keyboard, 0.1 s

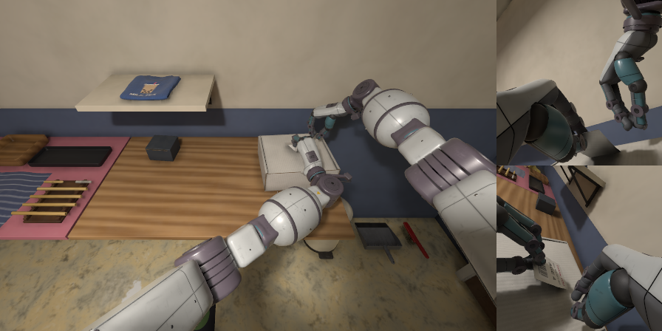R 294 561 798, -9 99 6, -82 -11 56, 3, tips 21 46 153, 30 70 155, 6 70 155. L 209 562 721, -13 48 87, 34 84 -42, 0, tips 21 -50 152, 29 -65 154, 6 -66 153. Base. Head 0 43. Camera 1504, 0 68 73, 100 0 0

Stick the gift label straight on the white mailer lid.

R> x1 L> f2 s1
